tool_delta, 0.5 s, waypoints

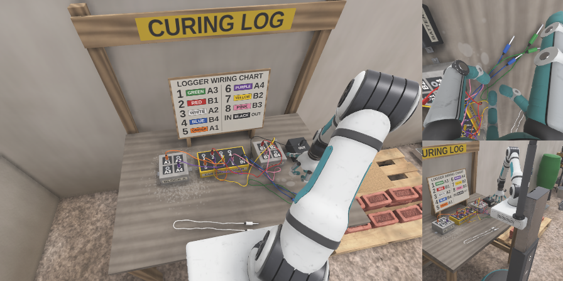R 429 826 490, -1 100 -1, -79 -1 -62, 25, tips 0 -21 132, 113 -37 129, 12 17 132, -12 16 132, -109 -35 132. Base. Camera 976, 0 76 64, 100 0 0

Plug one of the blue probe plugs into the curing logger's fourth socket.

R509522545500500500495t500503498i499501501m498498498r502498498l498499498 B500500500
